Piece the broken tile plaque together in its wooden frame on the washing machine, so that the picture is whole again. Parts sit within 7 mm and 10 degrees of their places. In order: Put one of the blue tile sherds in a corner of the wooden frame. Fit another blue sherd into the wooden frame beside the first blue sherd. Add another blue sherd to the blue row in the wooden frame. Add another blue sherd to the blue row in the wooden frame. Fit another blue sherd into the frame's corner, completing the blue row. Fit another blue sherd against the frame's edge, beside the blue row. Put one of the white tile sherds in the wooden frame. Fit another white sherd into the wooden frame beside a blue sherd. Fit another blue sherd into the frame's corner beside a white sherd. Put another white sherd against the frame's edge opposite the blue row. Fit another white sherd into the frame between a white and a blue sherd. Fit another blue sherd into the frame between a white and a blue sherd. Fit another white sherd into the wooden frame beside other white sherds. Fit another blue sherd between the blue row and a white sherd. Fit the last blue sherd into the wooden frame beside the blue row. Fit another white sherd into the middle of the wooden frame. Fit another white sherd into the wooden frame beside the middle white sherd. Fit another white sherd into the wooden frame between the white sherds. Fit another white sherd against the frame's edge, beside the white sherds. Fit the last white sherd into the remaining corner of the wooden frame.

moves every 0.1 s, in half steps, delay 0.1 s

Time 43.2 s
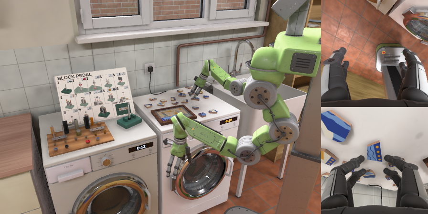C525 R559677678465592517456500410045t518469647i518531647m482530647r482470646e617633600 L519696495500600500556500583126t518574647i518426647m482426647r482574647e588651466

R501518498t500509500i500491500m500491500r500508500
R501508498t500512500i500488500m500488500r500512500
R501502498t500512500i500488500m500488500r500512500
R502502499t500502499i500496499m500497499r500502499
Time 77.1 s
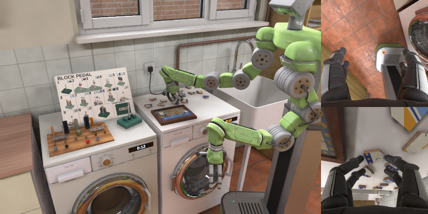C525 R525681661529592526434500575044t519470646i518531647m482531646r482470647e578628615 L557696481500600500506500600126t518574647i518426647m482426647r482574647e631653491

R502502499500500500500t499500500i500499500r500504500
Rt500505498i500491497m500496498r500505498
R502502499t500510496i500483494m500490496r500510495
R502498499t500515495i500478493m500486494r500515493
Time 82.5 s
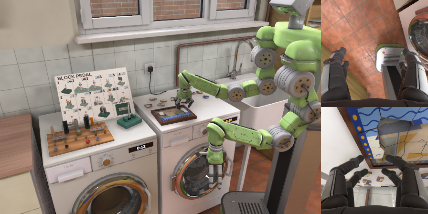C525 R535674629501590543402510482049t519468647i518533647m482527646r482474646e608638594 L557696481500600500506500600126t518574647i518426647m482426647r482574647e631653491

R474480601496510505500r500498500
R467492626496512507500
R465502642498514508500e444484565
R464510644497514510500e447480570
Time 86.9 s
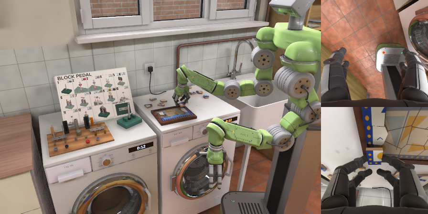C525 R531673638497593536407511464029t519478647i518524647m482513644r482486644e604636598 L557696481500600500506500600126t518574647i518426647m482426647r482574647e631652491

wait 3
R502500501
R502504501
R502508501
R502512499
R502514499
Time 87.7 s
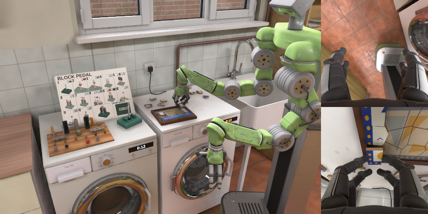C525 R531674638497593536407511464029t519478647i518524647m482513644r482486644e604637598 L557696481500600500506500600126t518574647i518426647m482426647r482574647e631652491

R502514499
R502508501
R502504501i501489497
Ri501489497
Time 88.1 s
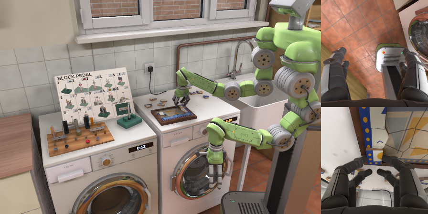C525 R531677638497593536407511464029t519478647i518524647m482513644r482486644e605638598 L557696481500600500506500600126t518574647i518426647m482426647r482574647e631652491

R504500501t500506498i501492498
Rt500502499i500497499
Rt500499500i500501500
R502498499502500501500t500499500i500501500m500502500r500498500
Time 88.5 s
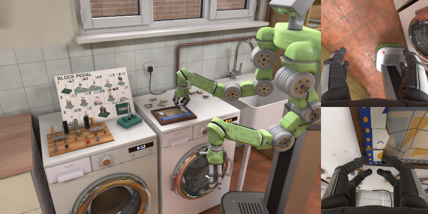C525 R531677638497593536407511464030t519478647i518524647m482513644r482486644e605639598 L557696481500600500506500600126t518574647i518426647m482426647r482574647e631652491

Rt500498500i500502500m500503500r500497500
R502496499t500498500i500502500m500504500r500496500
R502490501t500495500i500506500m500508501r500492501
R503480503500498500500t500495500i500505500m500511502r500489502
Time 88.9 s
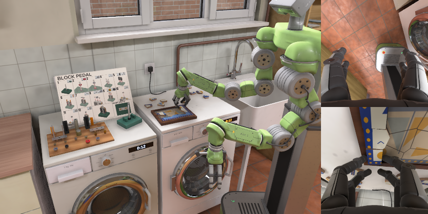C525 R531677638497593536407511464035t519475647i518527647m482516644r482483644e605638598 L557696481500600500506500600126t518574647i518426647m482426647r482574647e631652491

R507472510500494500500t500499500i500500499m500508502r500492502e501484502
R522468533499482502500t500496500i500503500m500511502r500490502e521486508 Le500498500
R537470560499470502500t500492500i500507500m500512501r500488501
R556482590499454504500
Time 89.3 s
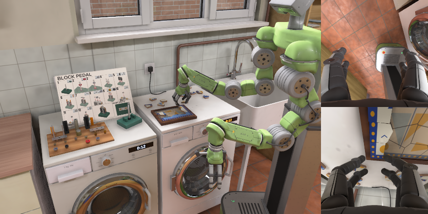C525 R532672641495593536410511459042t519471647i518529646m482526646r482474646e607636599 L557696481500600500506500600126t518574647i518426647m482426647r482574647e631652491

R566490612498444506500m500507500
R573496624498440506500
R573498626498438506500
R573502624498436506500
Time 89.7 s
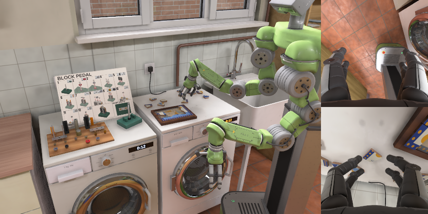C525 R544670662479593529430507429056t519464647i518536647m482536646r482464647e617638604 L557696481500600500506500600126t518574647i518426647m482426647r482574647e631652491

R574506622498438506500
R576512623498438506500
R576518623496438505500
R569516611497444503500
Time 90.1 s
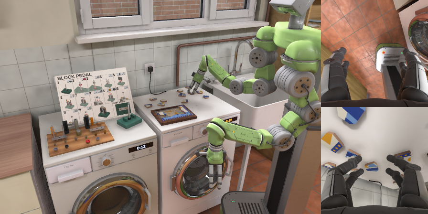C525 R558671687465593514467503405057t519463647i518537647m482537646r482464647e621636617 L557696481500600500506500600126t518574647i518426647m482426647r482574647e631652491

R559514593498452501500
R540508559500468500500
R521502529500482500500
R509500507
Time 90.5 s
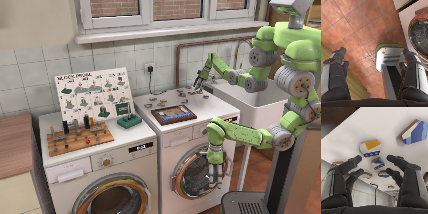C525 R569675707461592499501499400057t519463647i518537647m482537646r482464647e621629636 L557696481500600500506500600126t518574647i518426647m482426647r482574647e631652491

hold
hold
R501498498
R500500500
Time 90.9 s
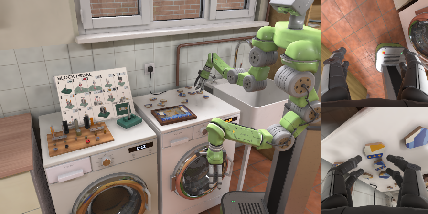C525 R570675708461592498504499400057t519463647i518537647m482537646r482464647e621628638 L557696481500600500506500600126t518574647i518426647m482426647r482574647e631652491

R501508498502500501500
R499518498
R499524498
R499522498t500503500i500497500m500497500r500503500
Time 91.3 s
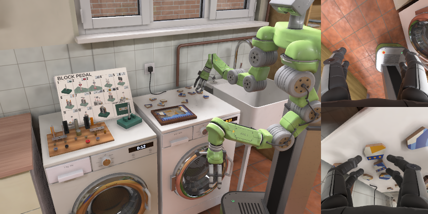C525 R570677708461592499504500400057t519463647i518537647m482537646r482464647e621629637 L557696481500600500506500600126t518574647i518426647m482426647r482574647e631652491

R501518498t500509500i500492500m500492500r500508500
R502510499501500498500t500512500i500488500m500488500r500512500
Rt500512500i500488500m500488500r500512500
R502502499502500501500t500501500i500499500
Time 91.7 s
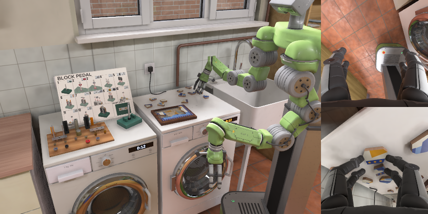C525 R570681708461592499504500400045t519471647i518532647m482530647r482470647e621630637 L557696481500600500506500600126t518574647i518426647m482426647r482574647e631652491

R502504499501500502500t500505498i500491497m500496498r500505498
Rt500511496i500483495m500491496r500510496
R502498499t500515495i500477494m500486495r500514494
R502492499
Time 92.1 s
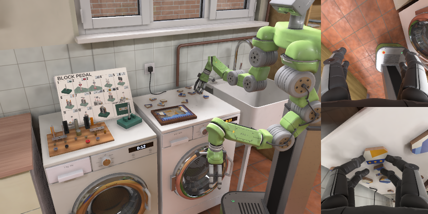C525 R570681708461592499504500400043t519472647i518532646m482521645r482480645e621631637 L557696481500600500506500600126t518574647i518426647m482426647r482574647e631652491

R499476496500502500500t500516495i500476493m500491497r500509497
R495460488500506500500i500476494m500496499
R476454466500516500500t500512497i500482496m500504502r500496502
R456460440500530500500t500508498i500488498m500510504r500489504
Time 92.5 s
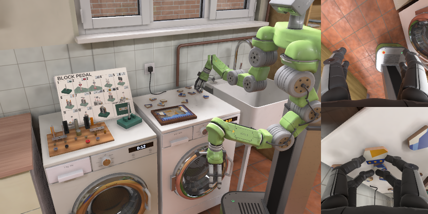C525 R569677708461592500502500400042t519473646i518531646m482508641r482493640e621630636 L557696481500600500506500600126t518574647i518426647m482426647r482574647e631652491

R433474413500544500500t500509498i500486498m500508503r500491504
R417486396500554500500t500511498i500484497m500503501r500497502
R409496385500558500500t500512497i500481496m500497499r500503499
R408498383499560502500t500514497i500480495m500495498r500506498
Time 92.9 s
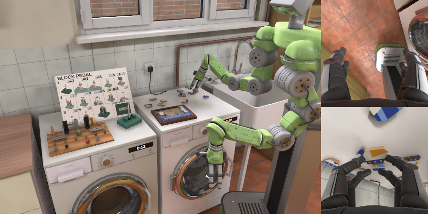C525 R557672692463592511474501404042t519472647i518531647m482516644r482484644e619635622 L557696481500600500506500600126t518574647i518426647m482426647r482574647e631652491

R408498383498562501500t500515496i500478494m500493498r500507497
R410498384498562501500t500517495i500476493m500493497r500507497
R410498384498562501500m500496498r500504498
R411500382499562502500
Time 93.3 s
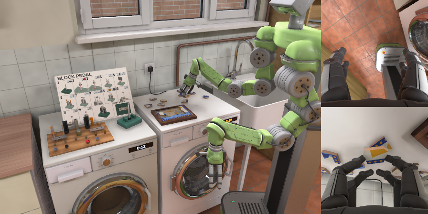C525 R538671668471592526436501423042t519473647i518531647m482510642r482491642e614640609 L557696481500600500506500600126t518574647i518426647m482426647r482574647e631652491

R411500382499562502500t500516495
R412504384498560501500
R421504395498554501500
R434506409499546502500
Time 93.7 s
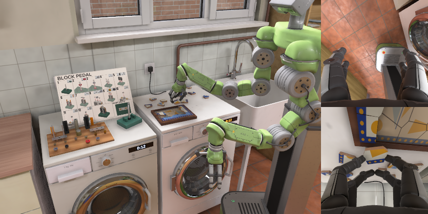C525 R521672645484592536409501458042t519473647i518531647m482508641r482493641e601638601 L557696481500600500506500600126t518574647i518426647m482426647r482574647e631652491

R459506439499530502500
R480504467499516502500
R494502490498506501500
Rt500512496i500482495m500506502r500494502
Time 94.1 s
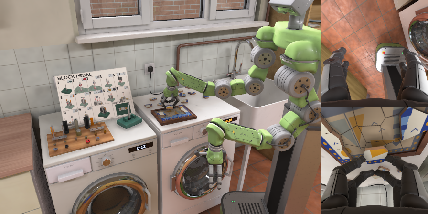C525 R511673631493592539402500481042t519473647i518531647m482508641r482493641e590634597 L557696481500600500506500600126t518574647i518426647m482426647r482574647e631652491

Rt500508498i500488497m500510504r500490504
R502500501i500487497
hold
hold
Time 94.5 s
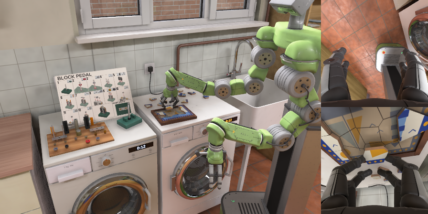C525 R511674631493592538402500481042t519473647i518531647m482516644r482485644e589634597 L557696481500600500506500600126t518574647i518426647m482426647r482574647e631652491

R504498501
hold
R506500502
R506502502
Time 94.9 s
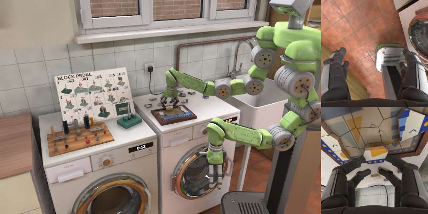C525 R511674631493592538402500481042t519472647i518531647m482518645r482483645e590634597 L557696481500600500506500600126t518574647i518426647m482426647r482574647e631652491

R503508503
R502512501
R502514501
R502512501
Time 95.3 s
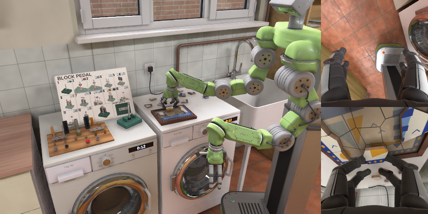C525 R511676631493592538402500481042t519472647i518531647m482518645r482483645e590635597 L557696481500600500506500600126t518574647i518426647m482426647r482574647e631652491

R502508501
hold
R502500501
Rt500506499i500490498
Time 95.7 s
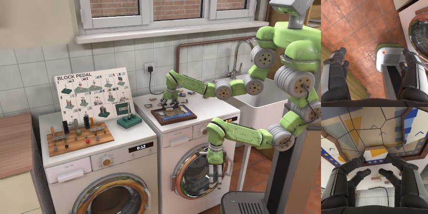C525 R511678631493592538402500481043t519472647i518531647m482518645r482483645e590636597 L557696481500600500506500600126t518574647i518426647m482426647r482574647e631652491

Rt500502500i500497500
R502500501502500501500t500499500i500501500
Rm500502500r500498500
R502498499t500498500i500502500m500503500r500497500
R502496501t500498500i500503500m500504500r500496500
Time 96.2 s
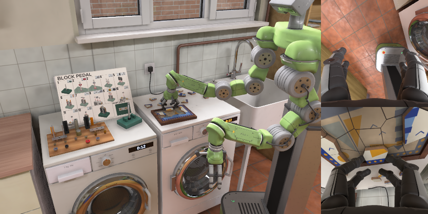C525 R511678632492592539402500481046t519471647i518533647m482519645r482482645e590636597 L557696481500600500506500600126t518574647i518426647m482426647r482574647e631652491

R502490501t500495500i500506500m500508501r500492501
R503478503t500492499i500508499m500515501r500485501
R510468507500502500500t500500499i500500499m500508501r500491501
R525464528500508500500t500501500i500498500m500507501r500493501
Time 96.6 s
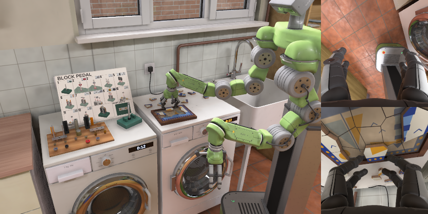C525 R511675632492592538402500481058t519464647i518539647m482529646r482472646e590636597 L557696481500600500506500600126t518574647i518426647m482426647r482574647e631652491

R544468550500514500500t500502500i500496500r500497501
R564480574500522500500i500496500
R581492591500526500500
R588504601500528500500
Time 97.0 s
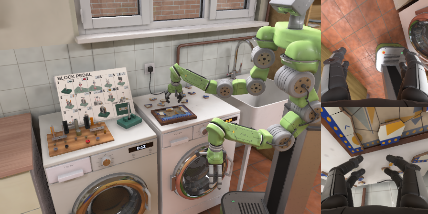C525 R521670644497592539400499493052t519466647i518535647m482533646r482467647e594635600 L557696481500600500506500600126t518574647i518426647m482426647r482574647e631652491

R588512601500530500500
R579520590501528498500
R566520576501522498500
R546516550502514499500
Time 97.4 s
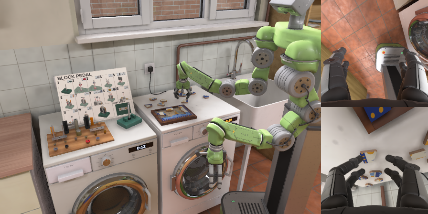C525 R538673663504592538401500512051t519466647i518534646m482533646r482467647e601638607 L557696481500600500506500600126t518574647i518426647m482426647r482574647e631652491

R526508526502508499500
R510502509
hold
hold
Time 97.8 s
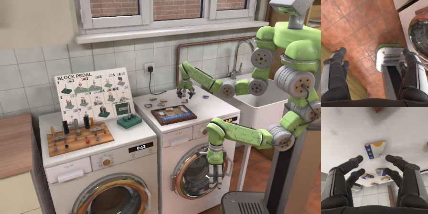C525 R542675669507592539401500517051t519466647i518534646m482533646r482467647e603639610 L557696481500600500506500600126t518574647i518426647m482426647r482574647e631652491

hold
hold
R501510498499500502500
R501520498
R501526498
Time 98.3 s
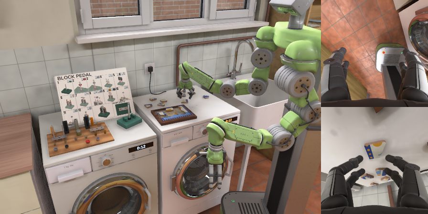C525 R542675669507592539401500517051t519466647i518534646m482533646r482467647e603639609 L557696481500600500506500600126t518574647i518426647m482426647r482574647e631652491

R501524498t500503500i500497500m500497500r500503500
R502520499t500509500i500492500m500492500r500508500
R502512499498500501500t500512500i500488500m500488500r500512500
Rt500512500i500488500m500488500r500512500
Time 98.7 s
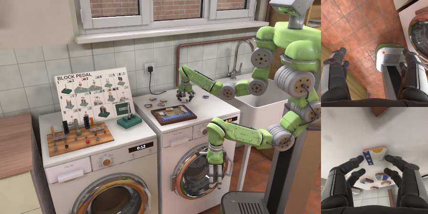C525 R542681669506592539401500517045t519470647i518531647m482530647r482470647e604642609 L557696481500600500506500600126t518574647i518426647m482426647r482574647e631652491

R501502498500500500500t500502500i500499500m500499500r500501500
Rt500506497i500492497m500496498r500505498
Rt500511495i500483494m500490495r500511495
R502498501t500515495i500479493m500484494r500516494
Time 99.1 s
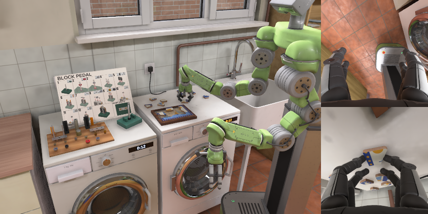C525 R542681669506592538401500517038t518473647i518528647m482522646r482478646e604642609 L557696481500600500506500600126t518574647i518426647m482426647r482574647e631652491

R502490499
R503474497502498501500t500516495i500478493m500492497r500508497
R500460494502492501500t500511497i500484496m500502501r500498501
R490454483501474498500t500507499i500489498m500509504r500491504
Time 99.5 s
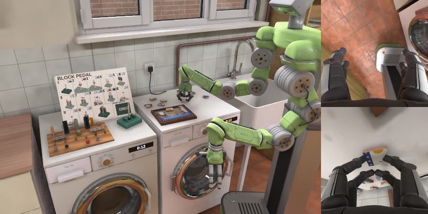C525 R542678669506592539401499516035t518475646i518526646m482507641r482493641e604641609 L557696481500600500506500600126t518574647i518426647m482426647r482574647e631652491

R481458470501452496500
R471472455501430496500t500509498i500488497m500505502r500495502
R464486444503414497500t500510497i500486496m500499499r500501499
R459494437503404497500t500512496i500484495m500495498r500505498
